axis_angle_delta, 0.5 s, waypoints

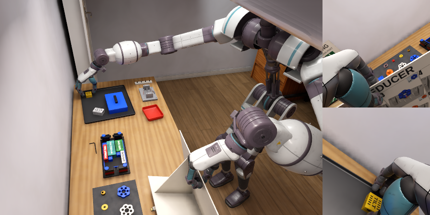R 858 -637 38, -1 0 -100, 98 -18 -1, 49, tips 22 24 153, 34 93 155, 9 94 154. L 754 403 296, 1 0 -100, -96 28 -1, 0, tips 22 -47 153, 30 -66 155, 6 -66 154. Base. Camera 1109 751 943, -40 -69 -61, -87 49 3

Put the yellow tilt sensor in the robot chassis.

right position: -0.1 0.0 -0.6; rotation: -0.11 -0.03 0.99 0.6; gripper: 2.2; thumb: 0.0 0.9 -0.1; index: 0.0 -1.0 -0.1; middle: 0.0 -0.9 -0.1
left position: 0.0 0.0 0.1; rotation: 0.04 -0.36 0.93 0.4; thumb: 0.1 -1.0 -0.3; index: 0.0 0.7 -0.3; middle: 0.0 0.4 -0.2
base: 0.0 0.0 0.0
